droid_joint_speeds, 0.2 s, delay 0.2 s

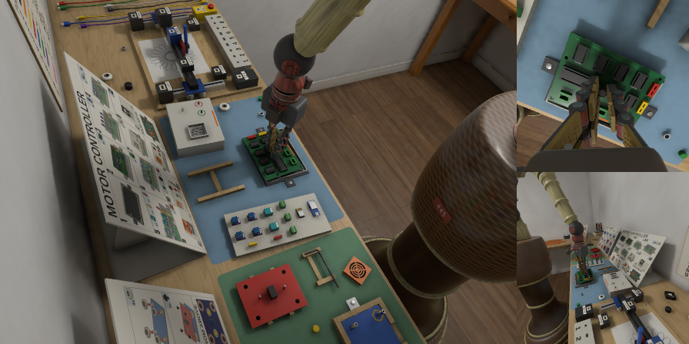R joints 30 33 36 87 1 24 -68, 518 -280 53, 1 0 -100, 60 -80 0, 10. Torso joints 378. Base. Camera 788 252 755, -24 -54 -81, -96 28 10

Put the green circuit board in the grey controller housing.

[0.06, -0.02, 0.03, 0.05, 0.00, -0.06, 0.06, 0.95, 0.000, 0.000, 0.000, 0.00]
